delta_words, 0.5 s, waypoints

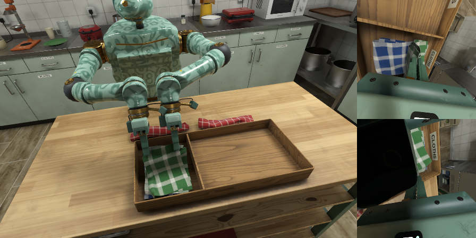R -139 488 428, 10 87 -48, 16 -49 -86, 4. L -37 489 447, 8 87 -48, 16 -49 -86, 3. Base. Camera 606, -4 63 77, 100 6 0

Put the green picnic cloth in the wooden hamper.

R left 7 down 38 away 32 tipaway 4 tipleft 1 open 2 L left 6 down 38 away 32 tipaway 4 tipleft 1 close 2 B500500500
